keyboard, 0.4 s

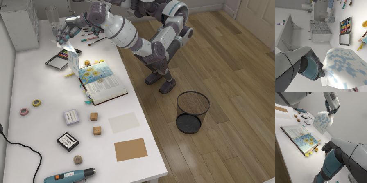R -218 843 1455, 0 100 0, -69 0 -72, 119, tips 21 -14 152, 30 130 154, 6 130 155. L -403 715 1116, -64 56 -52, 62 -1 -78, 0, tips 21 -48 154, 30 -65 156, 9 -60 154. Camera 1773, 0 70 71, 100 0 0

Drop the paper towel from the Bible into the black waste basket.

L> d91 f3 w25
